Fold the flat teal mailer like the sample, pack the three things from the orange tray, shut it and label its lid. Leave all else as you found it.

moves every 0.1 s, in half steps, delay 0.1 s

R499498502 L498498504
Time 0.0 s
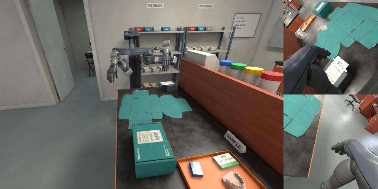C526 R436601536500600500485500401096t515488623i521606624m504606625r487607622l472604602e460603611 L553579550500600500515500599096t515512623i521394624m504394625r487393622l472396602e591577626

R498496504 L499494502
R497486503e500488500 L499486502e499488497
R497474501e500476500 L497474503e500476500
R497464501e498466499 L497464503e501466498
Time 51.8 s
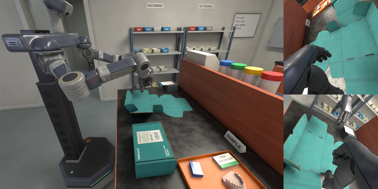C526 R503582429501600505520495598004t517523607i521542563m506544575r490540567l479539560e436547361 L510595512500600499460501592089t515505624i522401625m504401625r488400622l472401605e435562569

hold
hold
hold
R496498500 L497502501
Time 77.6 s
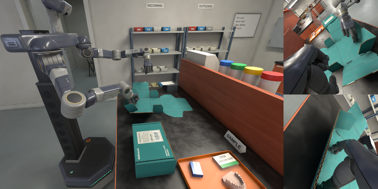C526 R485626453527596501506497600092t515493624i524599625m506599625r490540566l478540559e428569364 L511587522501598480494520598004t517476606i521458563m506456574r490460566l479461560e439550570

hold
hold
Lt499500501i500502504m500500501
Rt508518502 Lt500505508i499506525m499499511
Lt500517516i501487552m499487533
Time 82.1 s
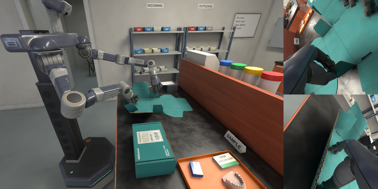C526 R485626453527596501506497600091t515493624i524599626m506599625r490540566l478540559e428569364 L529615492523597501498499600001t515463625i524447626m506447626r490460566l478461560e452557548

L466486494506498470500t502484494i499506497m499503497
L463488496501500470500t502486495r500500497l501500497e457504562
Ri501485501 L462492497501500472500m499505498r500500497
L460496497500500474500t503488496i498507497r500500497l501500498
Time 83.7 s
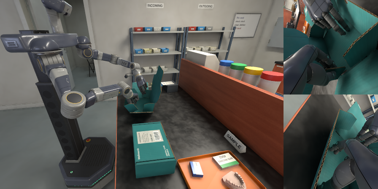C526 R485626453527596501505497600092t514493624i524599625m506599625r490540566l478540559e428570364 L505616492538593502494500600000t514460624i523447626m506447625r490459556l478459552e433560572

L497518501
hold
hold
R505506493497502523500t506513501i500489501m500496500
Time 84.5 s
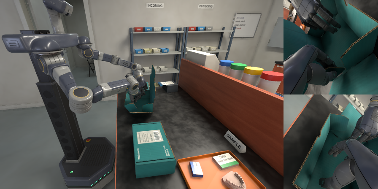C526 R487617452502600501505499600065t516508625i524587626m506588625r490540566l478540559e435565367 L504619491531595502494500600000t516460624i523447626m506447625r490457556l478459551e434561570

R516410487506500502500t499503500i500496500m500495500e511464494
R513428464509502499500t500503500i500496500m500495500e488482478
R504448439513504499500t500505500i500497500e464498461 Lt502488496
R492472419516508498500t501517498i499491499m500491498r500500498l501500498e444516453
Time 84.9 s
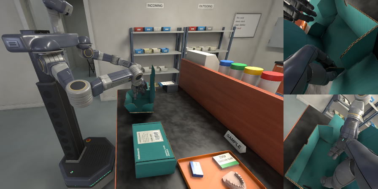C526 R490599446500600507505493600052t515513624i523580626m506580625r490540566l478540559e437557365 L504619491531595502494500600000t516460624i523447626m506447625r490457556l478459551e434561570

R485490416515510500500t500503500i500498500m500498500r499500500l501499500e436526456
R487498447511506500500t500497500i500502500m500502500r500500501e460518477
Rt499493501m500504501r500500501
R499502502l500500501
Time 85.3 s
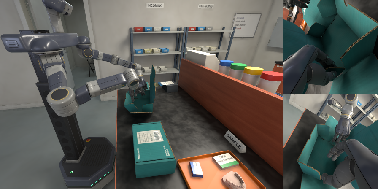C526 R487597432501599517510483598045t515517624i523577625m506577625r490540566l479539559e424561356 L504619491531595502494500600000t515460624i523447626m506447625r490457556l478459551e434561570

hold
hold
hold
hold
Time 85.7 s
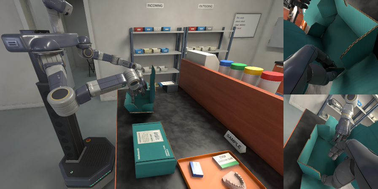C526 R488597433501599516510484598048t515515625i523579625m506578625r490540566l479539560e424561356 L504619491531595502494500600000t515460624i523447626m506447625r490457556l478459551e434561570

R499500497 Lt501488496m500504498
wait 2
R499500502
hold
R497512501t500506500i500495500m500495500
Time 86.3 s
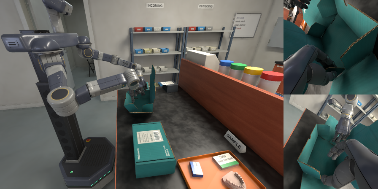C526 R488597432501599516510484598048t515515625i523579625m506578625r490540566l479539560e424561356 L504619491531595502494500600000t515460624i523447626m506447625r490457556l478459551e434561570

R497532501
R498544499t500506500m500495500
R498548499t500505500i500495500m500495500
R497548501t500505500m500495500e495518507
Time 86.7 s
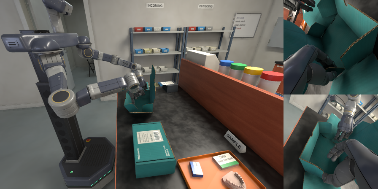C526 R488603433501599516510484598038t515521625i523574625m506573625r490540566l479539560e424564357 L504619491531595502494500600000t515460624i523447626m506447625r490457556l478459551e434561570

R497548501500502500500t500505500i500495500m500495500
R499536502500500500500t500505500i500495500m500495500
R499516502498496499500t500505500i500495500m500495500
R498502504498494499500t500505500i500495500m500495500
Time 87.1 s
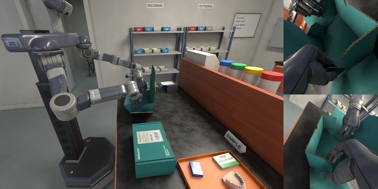C526 R488613433500599517510483598026t515526625i523568625m506567625r490540566l479539560e422568359 L504619491531595502494500600000t515460624i523447626m506447625r490457556l478459551e434561570

R498498504498494499500t500505500i500495500m500495500
R498498504498494499500t500505500i500495500m500495500
R500498504500494500500t500505500i500495500m500495500
R500498504500494500500t500506500i500495500m500495500
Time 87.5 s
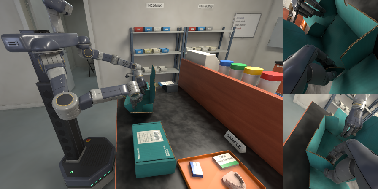C526 R488613433500599515506485599014t515532625i523562625m506561625r490540566l479539560e424568360 L504619491531595502494500600000t515460624i523447626m506447625r490457556l478459551e434561570

R498500506498494499500t500506500i500495500m500495500 Lt500488495i499508496m500503498
R498500506498494499500t500506500i500495500m500495500
R498498504500494500500t500506500i500495500m500495500
R498498504500494500500t500502500i500495500m500498500
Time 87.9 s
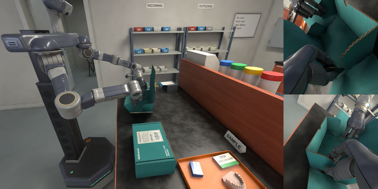C526 R488613434500599514501486599002t515538625i523556626m506555626r490540566l479539560e426567361 L504619491531595502494500600000t515460624i524447625m506447624r490457556l478459551e434561570

R498500504498494499500t500506498i500498499m500498499
R504504502504496500500t501512495i499497498m499496497r500500498l500501498
R516514498519500501500t501517493i499495497m499494496r500500497l501500497
R524522495526504500500t501515494r500500497l501500497
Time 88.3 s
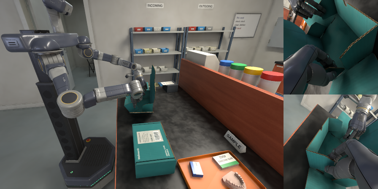C526 R488614435499599516497484599000t515540625i524554626m506554626r490540566l479539559e427568362 L504619491531595502494500600000t515460624i524447625m506447624r490457556l478459551e434561570

R524526495524504499500t501513495m500492496r500500497l501500497
R519528495518504499500t501512496r500500497
R514532497513504501500i498492497r500500497l500500498e505516515
R508528501504500500500t500511496r500500497l500500498
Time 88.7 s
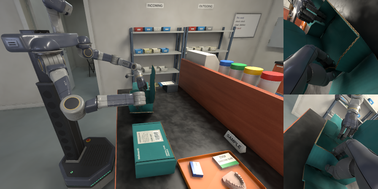C526 R494619434500595533500467595000t516542624i524555625m507555626r490540562l479539555e426575366 L504619491531595502494500600000t515460624i524447625m506447624r490457556l478459551e434561570

R501518503494496500500
R498514504486496498500r500501497l500501498
R500516506485494500500
R498516504488496502500
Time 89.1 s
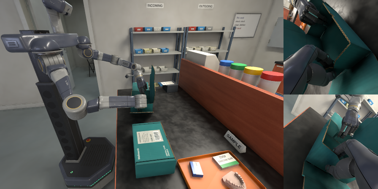C526 R495621435500595531498469595000t515542624i524555625m507555626r490540558l479540553e428574368 L503619491531595502494500600000t515460624i524447625m506447624r490457556l478459551e434561570

R500516500492498503500t502511496m498490495r499502499l500501499
hold
hold
L501500498t500491498i498507498m500502500
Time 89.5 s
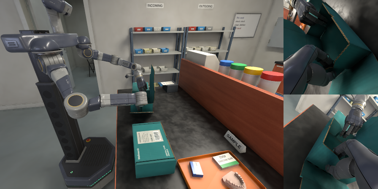C526 R495621435500596527496473596000t515542624i524555625m506555626r490542556l478541551e430573368 L503619491531595502494500600000t515460624i524447625m506447624r490457556l478459551e434562570

L500498500t500497499i499502499m500501500
L502496501t500501500i500499500m500499500
L502494501t500502499i500498499m500498499
Lt500503500i500497500m500497500
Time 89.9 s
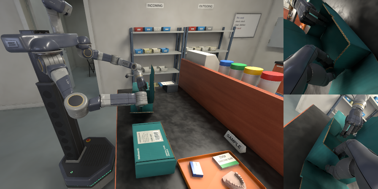C526 R495621435500596527496473596000t515542624i524555625m506555626r490543556l478541551e430573368 L504619491531595502494500600001t515462624i524446625m506446625r490457556l478459551e435561570

L498488499t500504500i500496500m500496500
L487458499t500512501i500487501m500488501r500500503l500500503e499472513
L477426503498500504500t500513500i500485500m500486500r500501504l500501503e495458522
R498516499 L473416519492502514500m500489501r500502507l501502506e487466525
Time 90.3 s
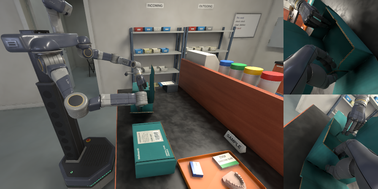C526 R495621435500596527496473596000t515542624i524555625m506555626r490543556l478541551e430573368 L502612491531595502494500600018t515470625i524437625m506437625r490457557l478459552e435558571

L473424539486502524500r500501504l501501504e479482524
L478436558479502530500r500499504l500500503e474496522
Rt502510497m500489494l500501500 L479448571475502535500m500499500r500500502l500500502e473504519
L483464584473500528500r500500502e468512519
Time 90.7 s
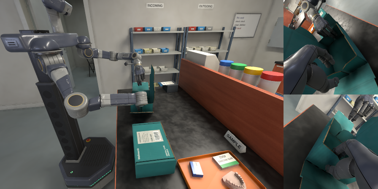C526 R495621435500596527496473596000t515542624i524555625m506555626r490543556l478541551e430573368 L495596501513599489495511599033t515477624i524429625m506430625r490458563l478460557e430554577

L490478591476498516500e459520520
L493490595478496506500r500501501l501500501e456524518
L495498595478496500500r500501501e457524515
L495506595479496498500e466524510
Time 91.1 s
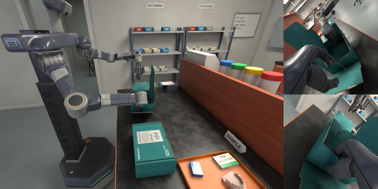C526 R495621435500596527496473596000t515542624i524555625m507555626r490543556l478542551e430573368 L493592521503596471491529595034t515477624i524429625m506429625r490459565l479461559e421557582

L496516589478494500500r500500501e472526504
L498546562481496499500r500500501e484536491
L499576534484498498500e495546481
L499580513486500498500e503542477
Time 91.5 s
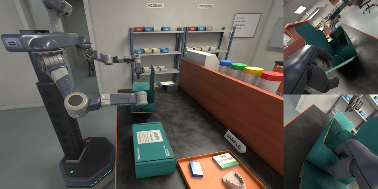C526 R495621435500596527496473596000t515541624i524555625m507555626r490543556l478542551e430573368 L492598537506590456489544589034t515477624i524429625m506429625r490460566l479460559e414564582

Rt501513495i498494498m499493497 L501566503489500500500e508530480
L501538498
hold
L500500500
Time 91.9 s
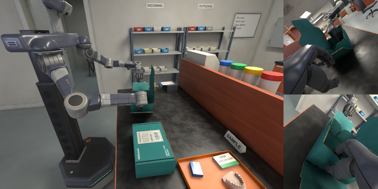C526 R495621435500596527496473596000t515542624i524555626m507555626r490543556l478542551e429573368 L492610537506587450489550586034t515477624i524429625m506429625r490460566l479460559e415571578

hold
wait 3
L500498500
hold
hold
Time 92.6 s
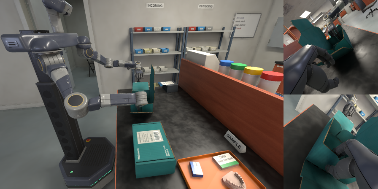C526 R495621435501596527496473596000t515542624i523555626m507555626r490543556l478542551e429573368 L492610538506587451489550586034t515477624i524429625m506429625r490460566l479460559e415571578

L499498497
hold
L502502486
L502508464498500499500
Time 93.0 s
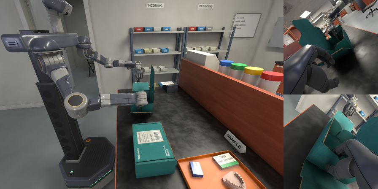C526 R495621435501596527496473596000t515542624i523555626m507555626r490543556l478542551e429573368 L492610537506587451489550586034t515477624i524429625m506429625r490460566l479460559e415571578

L502502449496500498500
L502488449494500500500e500510494
L501480446489502500500m500497501e505506493
L501476446486504498500
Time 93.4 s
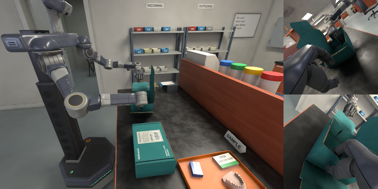C526 R495622435501596527496473596000t515542624i523555625m507555626r490543556l478542551e430573368 L493608528507585447489553584033t515477624i524429625m506431625r490460566l479460559e414574577

L503482445486506498500m500497501
L502490442486506498500
L502494442486504498500
L502498442486504498500m500501499e513518479
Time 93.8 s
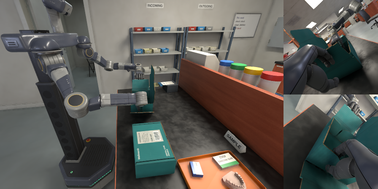C526 R495622435501596527496473596000t515542624i523555625m507555626r490543556l478542551e430573368 L493604515506578437493563577034t515477624i524429625m506428626r490460566l479460559e416577573

L503506445486504498500e515516478
Rm499491496 L503514445489504500500m500501500e516518476
L503514451493502501500e511516479
L500508463e506510485
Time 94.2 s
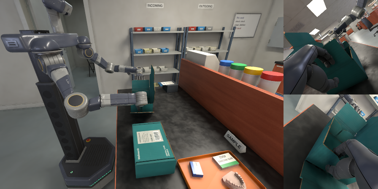C526 R495622435501596527496473596000t515542624i523555625m507555626r490543556l478542551e430573368 L494606503504572430495570571034t515477624i524429625m506429625r490460566l479460559e419581569

L499504471498500499500m501499500e504504491
L500504474
L501504472503500499500
L500508470504500500500
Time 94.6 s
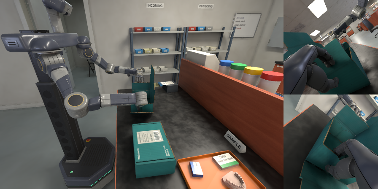C526 R495622435501596527496473596000t515542624i523555625m507555626r490543556l478542551e430573368 L494607497504571429495571571033t515477624i524431625m507429625r490460566l479460559e420583566

R496512498500500504500 L501512470508500501500i500497501m499499500
R497506497505500504500 L505514472513500501500i500495502m499499501
R498502495507500505500 L506514474525500502500
R496496494507502503500 L504512480542500502500e528456520
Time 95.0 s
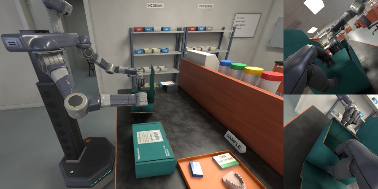C526 R495621435500596529496471596000t515542624i523555626m507555626r490543556l478542551e429573368 L495609492504576435495565576034t515478624i524428626m506429625r490460566l479460559e421583565

R497496497506502502500 L500508485551500502500i500501499e537438526
R496496498 L499508487553500502500e542432519
L498508488552500504500e551428508
L498510488552500504500e556426495
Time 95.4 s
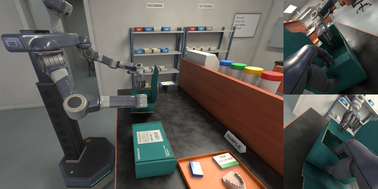C526 R495621434499595532497468595000t515542624i523555626m507555626r490543556l478542551e428574368 L495611489502594467495533594034t515477624i524428625m506428626r490460566l479460559e429571570

L498512488553500502500m501501500e559424483
L498514490553500502500e563424468
L499514493552500504500m501502500e562430454
L499514493550500504500m500502500e558438444
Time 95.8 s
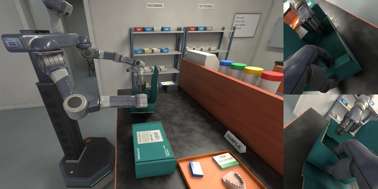C526 R495621434499595532497468595000t515542624i523555626m507555626r490543556l478542551e428574368 L495614489499600507494493600034t515478624i524428625m507428626r490460566l479460559e441554566

L498512495539498501500e541458452
L499504497520498499500e520482473
L497500501504500500500
hold
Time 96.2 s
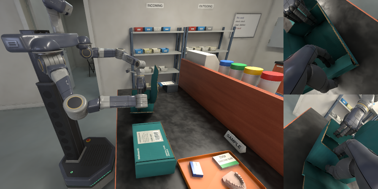C526 R495621434499595532497468595000t515542624i523556626m507555626r490543556l478542551e428574368 L495616488498595530494470595035t515478624i524428625m507429626r490460566l479460559e450544557

hold
hold
hold
R497500501 L496502500m499501499
R497500503 L495502502
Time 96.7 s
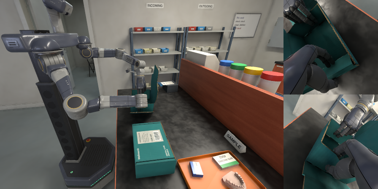C526 R495621434499595532497468595000t515542624i524556626m507555626r490543556l478542551e428574368 L495616489499596529494471595035t515478624i524428625m507429626r490460566l479460559e450544558

Lt501499501
hold
Lt501496500
Lt500492498i500502500m500503500r500500498l500500499
L498500504i500503500r500500497l500500498
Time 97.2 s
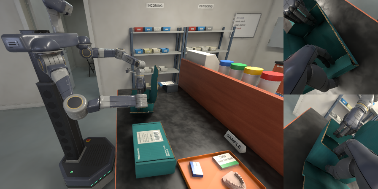C526 R495621435499595532497468595000t515542624i523556626m507555626r490543556l478542551e428574368 L495616489498596529494471595035t515478625i524428625m506429625r490460566l479460559e450545558

L498500506t500491498i500504500m500505499
L498498506t501492498i500504499m500507498r500500498l500500498
L498498506t501491498i499504499m500507498r500499498
L498500506t501491498i499504499m500507498l500500498
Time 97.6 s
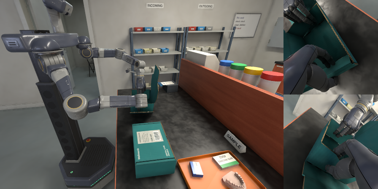C526 R495621435499595532497468595000t515542624i523556626m507555626r490543556l478542551e428574368 L495616490498596529494471595027t515473624i524432625m506431625r490460563l479460557e449545559

L498500506t501491498i499504499r500499498
L498498506t500490498i500504499m500507498
L497498507t500490498i500505500m500508498
L497500507t500489497i500505499l500499499
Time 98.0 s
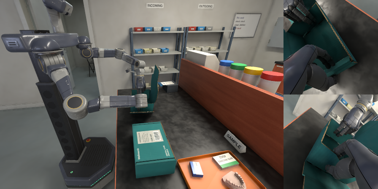C526 R495621435499595532497468595000t515542624i523556626m507555626r490543556l478542551e428574368 L495616491498596529494471595021t516469623i523435624m506433624r490459561l478460555e449545559

L498500506t501488497i499507499m500510497r500500499
L498500504t501487496i499507498m499510496
Lt501486496i499507498m499511496
Lt501484495i499508498m499511496r500500499l501500499
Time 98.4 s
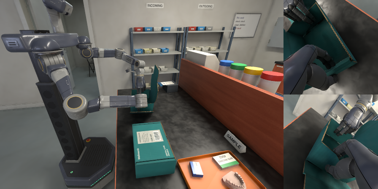C526 R495621435499595532497468595000t515542624i524556626m507555626r490543556l478542551e428574368 L494616492498596529494471595017t516468623i523436625m506435625r490459560l478459554e448545560

Lt501483495m500512496
Rt501511496i499492497m498492495 Lt502482494i499509498m500512495r499499499
Lt502480493i499509497m500513494r499499499
L497500501t502479493i499510497m499514495l500500499
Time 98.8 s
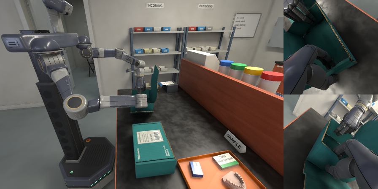C526 R495621435499595532497468595000t516542624i524556626m507555626r490543556l478542551e428574368 L495616492498596529494471595016t515467623i523438625m506436625r490458559l479459553e448545560

Lt502478492i499511496m499514494r500500499
Lt501483495i499508498m499511496
L498500499t501494498i500502499m500503498
Rm500493497 L499500497t500501500i500499500m500499500r500500501l500500501
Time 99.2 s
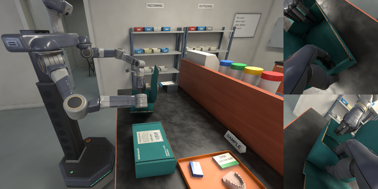C526 R495621435499595532497468595000t515542624i524556626m505554625r490543556l478542551e428574368 L494616492498596529494471595015t515467623i523438624m506437625r490458558l478459553e448545560

L499502497t500502500i500497500m500497500
L500502496t500502500i500497500m500497500
hold
L497500497e504494495
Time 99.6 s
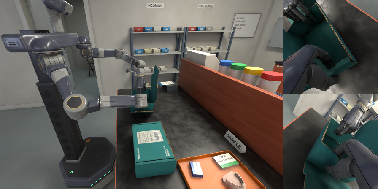C526 R495621435499595532497468595000t516542624i524556626m506555626r490543556l478542551e428574368 L495616491498596529494471595022t515472624i523435625m506434625r490458559l478459554e449545559

L498500495t500498499m501499500
hold
L500500496t500496499
L498500495i499500500
